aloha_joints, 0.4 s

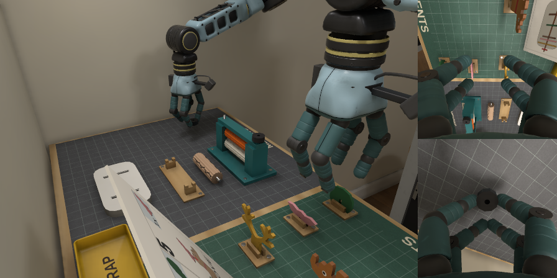R joints 46 49 -68 79 64 -73 -22, 490 -308 53, 0 0 -100, 63 77 0, 21, tips 18 -19 131, 19 18 131, -19 7 127, -19 -6 127. L joints 45 62 -63 134 -114 93 85, 336 201 191, 0 0 -100, 94 33 0, 39, tips 18 28 131, 19 -27 131, -19 -28 131, -19 28 131. Torso joints 815. Base. Camera 534 510 411, -11 -88 -46, -99 14 -3
[0.778, 1.088, -1.092, 2.331, -1.988, 1.628, 1.485, 0.35, 0.018, 0.028, 0.131, 0.019, -0.027, 0.131, -0.019, -0.028, 0.131, -0.019, 0.028, 0.131, 0.808, 0.848, -1.179, 1.387, 1.122, -1.280, -0.381, 0.19, 0.018, -0.019, 0.131, 0.019, 0.018, 0.131, -0.019, 0.007, 0.127, -0.019, -0.006, 0.127, 0.815, 0.000, 0.000, 0.000]

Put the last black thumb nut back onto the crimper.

[0.778, 1.088, -1.092, 2.332, -1.988, 1.628, 1.486, 0.35, 0.019, 0.028, 0.131, 0.019, -0.028, 0.131, -0.019, -0.028, 0.131, -0.019, 0.028, 0.131, 0.966, 0.921, -1.267, 1.590, 1.208, -1.384, -1.302, 0.06, 0.018, -0.014, 0.130, 0.019, 0.010, 0.129, -0.019, 0.011, 0.129, -0.019, -0.012, 0.129, 0.815, 0.000, 0.000, 0.000]
